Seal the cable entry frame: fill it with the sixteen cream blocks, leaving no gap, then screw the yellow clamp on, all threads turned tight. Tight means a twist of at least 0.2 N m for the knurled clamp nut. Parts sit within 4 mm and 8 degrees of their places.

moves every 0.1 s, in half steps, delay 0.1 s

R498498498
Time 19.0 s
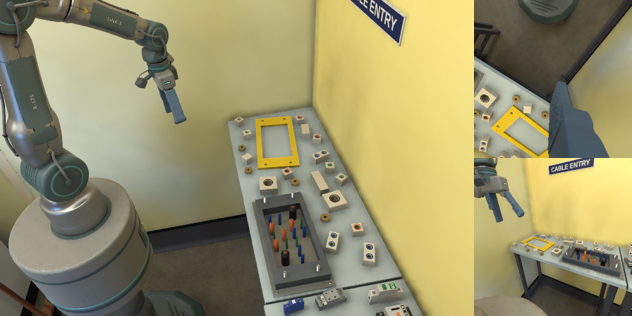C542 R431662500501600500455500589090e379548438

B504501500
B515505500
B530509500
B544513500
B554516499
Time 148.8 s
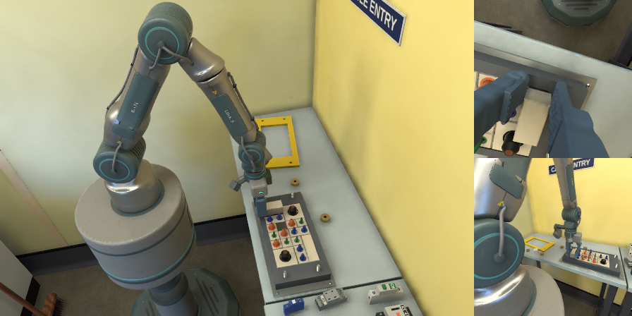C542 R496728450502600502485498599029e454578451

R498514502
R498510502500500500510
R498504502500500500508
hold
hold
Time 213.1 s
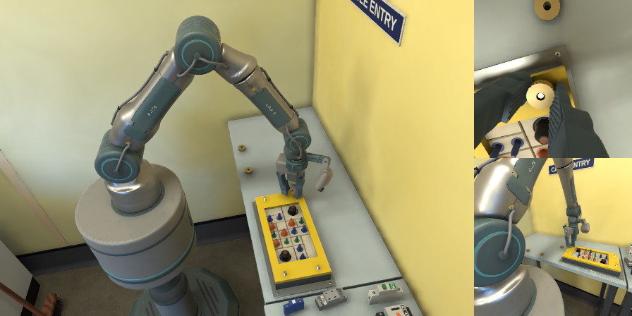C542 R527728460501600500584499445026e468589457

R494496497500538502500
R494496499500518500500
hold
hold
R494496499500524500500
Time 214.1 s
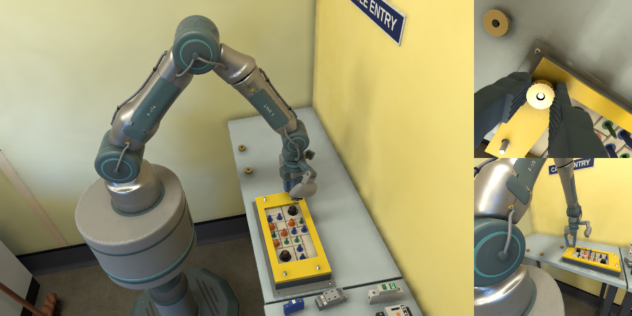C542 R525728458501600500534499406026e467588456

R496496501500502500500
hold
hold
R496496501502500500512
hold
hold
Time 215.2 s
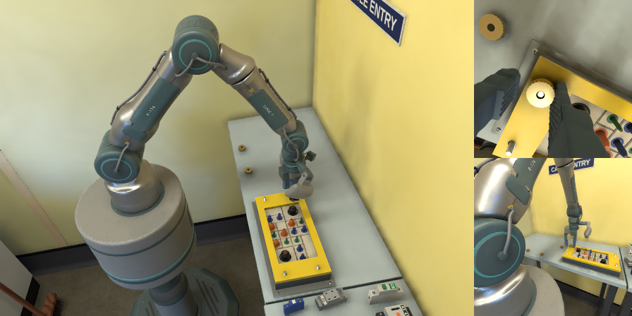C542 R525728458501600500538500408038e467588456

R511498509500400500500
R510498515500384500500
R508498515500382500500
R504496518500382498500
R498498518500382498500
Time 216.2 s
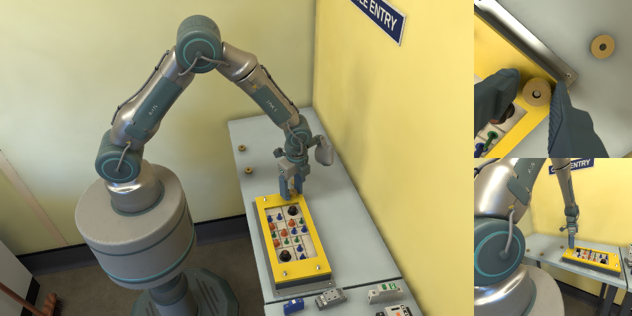C542 R527728465500600500571500571038e468589460

R481496508500382500500
R478498505500382500500
R478498501500384500500
R479496497500384500500
R481496492500382500500
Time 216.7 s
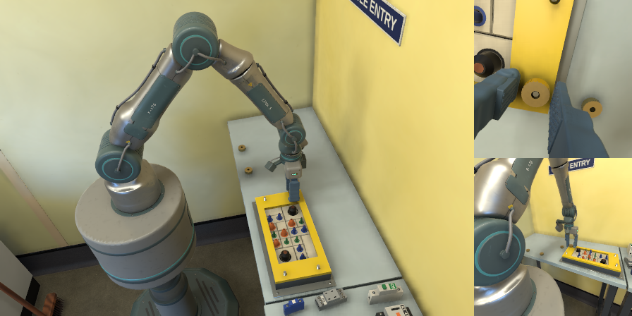C542 R522728466501600500475500597038e465587460

R485498490500382500500
R486498488500390500500
R495498489500428500500
R501498494500470500462
R504500498
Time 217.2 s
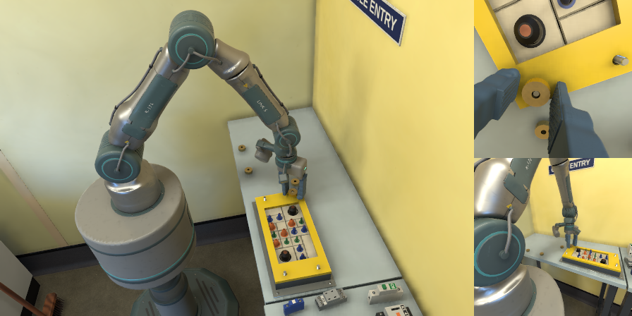C542 R520728463501600500411501545038e465586459

hold
hold
hold
hold
R496496502500506500500
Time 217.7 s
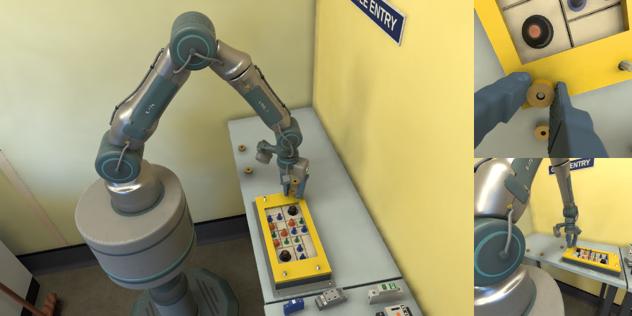C542 R521728463501600500411501545026e465587459

R499496504500528500500
R501496506500556500500
R503496508500582500500
R505496507500600500500
R507496507500608500500
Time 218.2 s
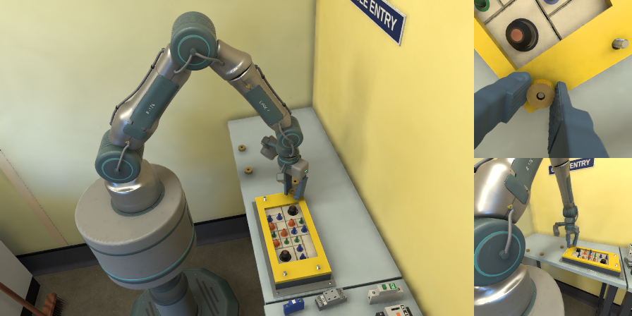C542 R522728464501600500439500579026e466587459

R509496505500606500500
R506496503500596500500
R506496501500584500500
R506496501500564500500
R504496499500546498500
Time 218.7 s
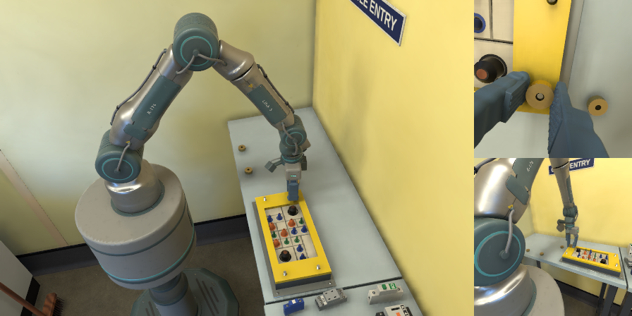C542 R524728465500600500514500599029e467588460

R502496498500526498500
hold
hold
R498496500500504500510
R498496500500504500509
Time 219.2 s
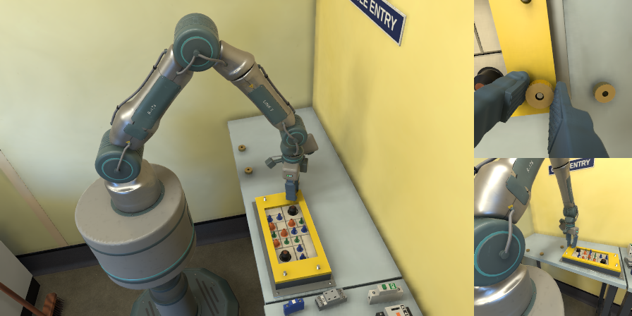C542 R525728465501600500527499596028e467588460

hold
hold
hold
hold
hold
hold
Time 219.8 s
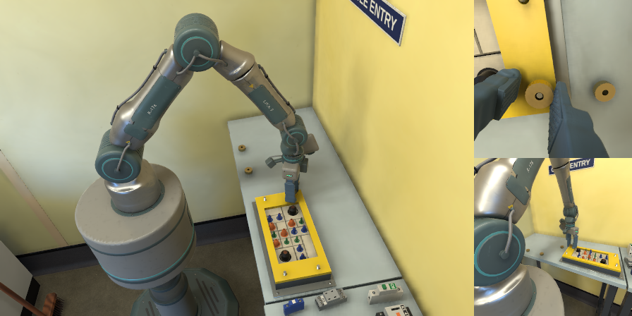C542 R525728465501600501529499596037e467588460

R498494500
R498490502
R498480502
R498474502500496500500
R499470506500486500500
R498470514500470500503
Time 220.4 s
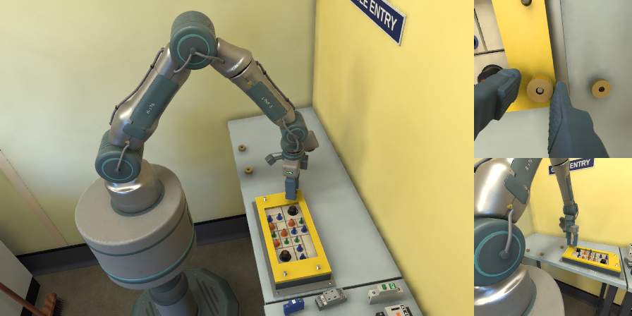C542 R525724465501600501526499597037e464586460

R496478529500442500500
R495486539500418500500
R496494545500400500500
R498498545500392500500
R495506543500390500500
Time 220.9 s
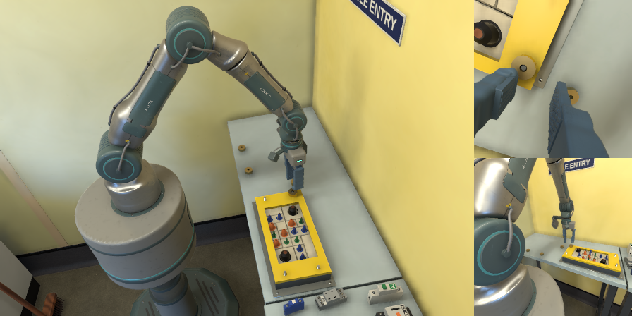C542 R524721475500600500455500589040e463585464

R497512541500390498500
R497520537500394500500
R496526533500404500500
R497530525502426500500
R496528517502450500500
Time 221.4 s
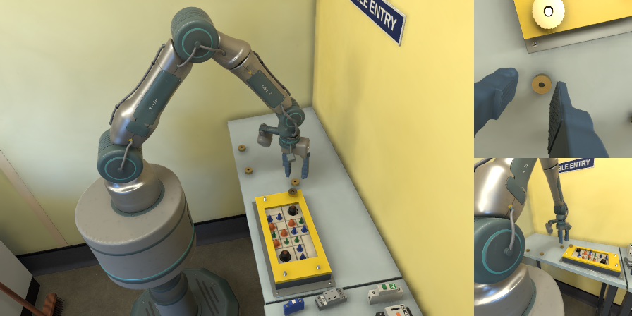C542 R524727484501600500403501523040e466589470

R497516506500476500500
R498504502500492500500
hold
hold
R498514500
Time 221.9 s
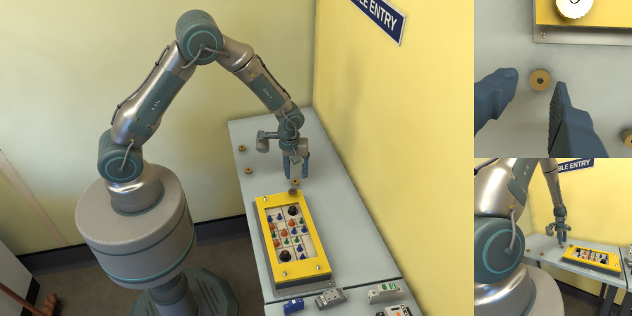C542 R524729485500600500401500512040e467590470

R496532501
R496538501
R498530500
R498524500
R498518500
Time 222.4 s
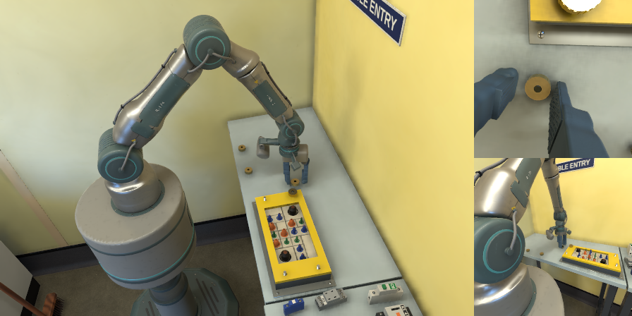C542 R524738485500600500401500512040e472595472

R500512500
R502506500500500498460
R502502500
hold
hold
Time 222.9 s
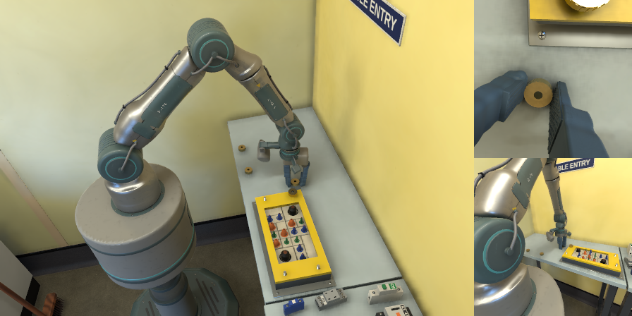C542 R525740485501600500401501512028e473597472

R498494500
R498476500
R498456500500496500500
R498438498500478500500
R493430493500458500500
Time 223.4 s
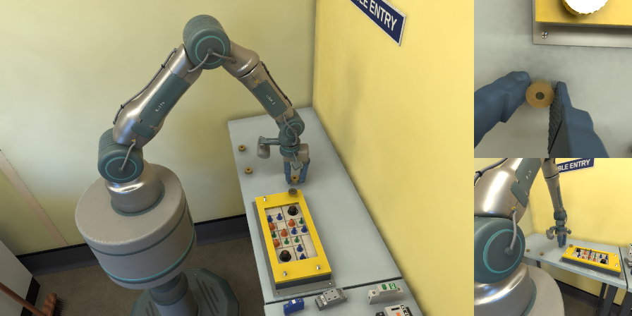C542 R525733484501600500400501507028e469592471

R481428480500436500500
R467434464500420500500
R453456446500410500500
R443478435498404500500
R439494429498402500500
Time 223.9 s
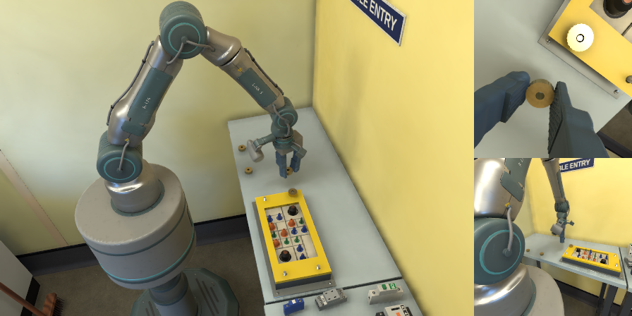C542 R516720474501600501420501440028e457581464

R437498431498404500500
R439502433498414500500
R444504439498428500500
R453510449498450500500
R465514462498470500500
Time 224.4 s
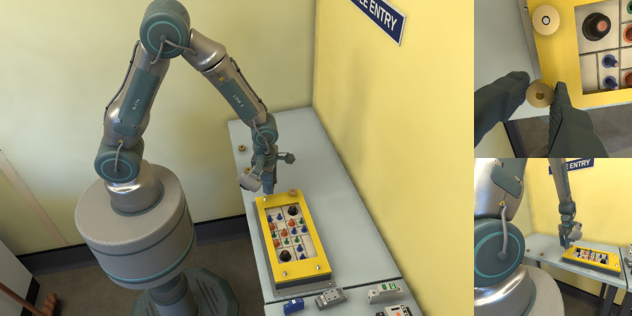C542 R502722458501600501476501403028e452577455

R479510480
R491502493500496500500
hold
hold
R498500502
